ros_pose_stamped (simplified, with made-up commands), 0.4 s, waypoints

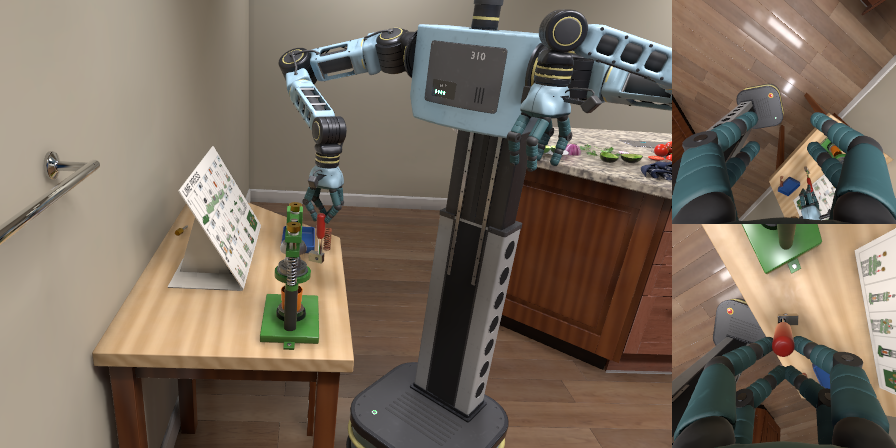R 328 -218 952, 0 0 -100, 35 -94 0, 15, tips 18 -16 130, 19 15 131, -19 6 130, -19 -4 131. L 303 278 1217, -1 0 -100, 98 -18 -1, 54, tips 18 35 131, 19 -35 131, -19 -36 131, -19 35 131. Base. Camera 1246 633 1455, -69 -61 -39, -68 73 6
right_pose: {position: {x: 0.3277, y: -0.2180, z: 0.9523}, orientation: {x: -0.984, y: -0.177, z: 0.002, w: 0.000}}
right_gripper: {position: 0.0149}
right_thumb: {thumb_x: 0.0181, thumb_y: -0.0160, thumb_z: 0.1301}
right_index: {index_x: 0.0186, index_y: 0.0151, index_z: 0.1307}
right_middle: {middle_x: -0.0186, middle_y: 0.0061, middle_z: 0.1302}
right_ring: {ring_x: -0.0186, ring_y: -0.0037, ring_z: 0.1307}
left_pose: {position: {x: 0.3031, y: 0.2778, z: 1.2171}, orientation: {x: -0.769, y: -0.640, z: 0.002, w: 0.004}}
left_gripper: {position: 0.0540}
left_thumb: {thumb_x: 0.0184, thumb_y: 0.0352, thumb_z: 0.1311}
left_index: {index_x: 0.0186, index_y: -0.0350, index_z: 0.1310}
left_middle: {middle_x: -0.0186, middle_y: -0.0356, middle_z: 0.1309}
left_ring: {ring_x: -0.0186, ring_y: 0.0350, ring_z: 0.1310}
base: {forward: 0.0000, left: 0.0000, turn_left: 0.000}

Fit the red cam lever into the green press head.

right_pose: {position: {x: 0.3794, y: -0.1874, z: 1.1029}, orientation: {x: -0.999, y: 0.054, z: 0.001, w: 0.001}}
right_gripper: {position: 0.0002}
right_thumb: {thumb_x: 0.0182, thumb_y: 0.0028, thumb_z: 0.1215}
right_index: {index_x: 0.0186, index_y: -0.0147, index_z: 0.1138}
right_middle: {middle_x: -0.0186, middle_y: -0.0222, middle_z: 0.1117}
right_ring: {ring_x: -0.0186, ring_y: 0.0254, ring_z: 0.1102}
left_pose: {position: {x: 0.3031, y: 0.2782, z: 1.2172}, orientation: {x: -0.769, y: -0.640, z: 0.003, w: 0.004}}
left_index: {index_x: 0.0186, index_y: -0.0350, index_z: 0.1311}
left_middle: {middle_x: -0.0186, middle_y: -0.0350, middle_z: 0.1311}
left_ring: {ring_x: -0.0186, ring_y: 0.0349, ring_z: 0.1308}
base: {forward: -0.0002, left: -0.0001, turn_left: 0.000}
